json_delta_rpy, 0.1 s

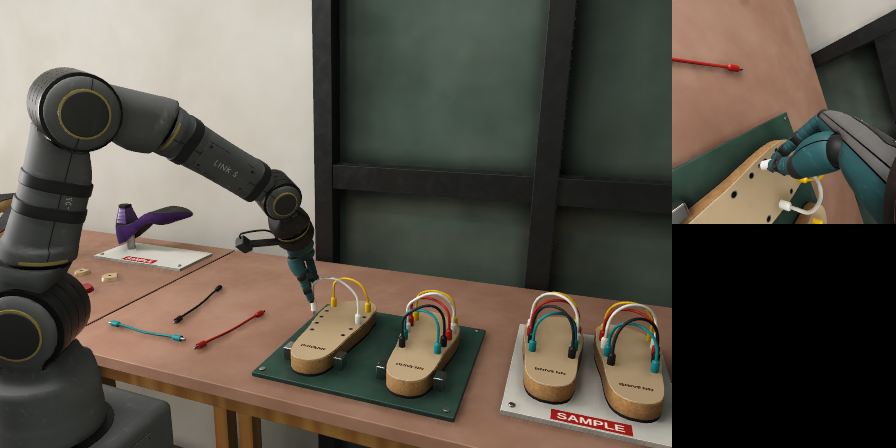R 446 -191 84, -6 -29 -96, 95 28 -14, 0, tips 13 34 105, 14 44 106, 5 37 56. Base. Camera -371 -593 454, 89 38 -26, 39 -92 -1

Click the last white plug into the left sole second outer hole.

{"arm": {"position": {"x": 8.6, "y": -1.7, "z": 0.4}, "rotation": {"roll": 1.5, "pitch": -1.6, "yaw": -0.6}}}
